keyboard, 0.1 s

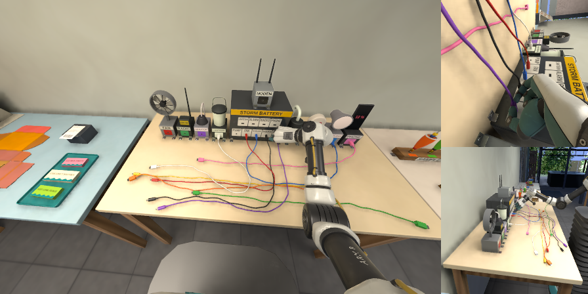R 288 539 555, 5 69 72, -100 0 7, 2, tips 19 34 107, 19 57 107, 7 45 63, -10 43 55, -22 42 50. Base. Camera 583, 0 74 68, 100 1 0

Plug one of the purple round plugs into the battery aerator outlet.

> x2
